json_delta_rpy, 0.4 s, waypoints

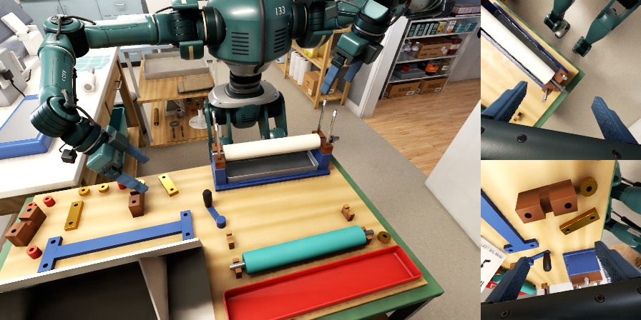R 440 -389 117, 0 55 -83, -100 0 0, 95. L 412 111 276, -23 -12 -97, -46 89 0, 94. Base. Camera 934 -265 548, -73 18 -66, 25 97 -1

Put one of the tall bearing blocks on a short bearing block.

{"right": {"position": {"x": 4.2, "y": -34.9, "z": -28.0}, "rotation": {"roll": 1.6, "pitch": -0.1, "yaw": 0.1}}, "left": {"position": {"x": 0.0, "y": 0.0, "z": -0.3}}}
